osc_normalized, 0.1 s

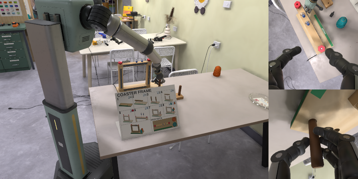R 711 -337 822, 49 2 -87, 7 100 6, 16, tips 0 -15 144, 23 9 144, 0 19 147, -23 9 144. L 469 -65 1222, 34 -38 -86, -93 -29 -23, 48, tips 0 33 145, 23 -103 129, 0 -32 147, -23 -103 129. Base. Camera -698 -935 1594, 74 46 -49, 53 -85 1

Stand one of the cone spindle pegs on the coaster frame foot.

[0.003, 0.001, -0.016, 0.000, 0.000, 0.000, 0.98, 0.000, 0.000, 0.000, 0.000, 0.000, 0.000, 0.000, 0.000, 0.000, 0.000, 0.000, 0.000, 0.000, 0.000, 0.000, 0.000, 0.000, 0.000, 0.24, 0.000, 0.000, 0.000, 0.000, 0.000, 0.000, 0.000, 0.000, 0.000, 0.000, 0.000, 0.000, 0.000, 0.000, 0.000]
